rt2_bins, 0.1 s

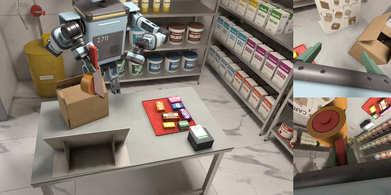R 651 -393 517, 61 24 -76, -40 91 -4, 22. L 516 -100 332, 32 -69 -65, -91 -42 -1, 110. Base. Camera 1567 -825 1124, -60 51 -61, 61 79 6

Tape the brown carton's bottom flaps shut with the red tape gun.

0 128 128 128 128 128 128 255 128 128 128 128 128 128 1 126 133 116
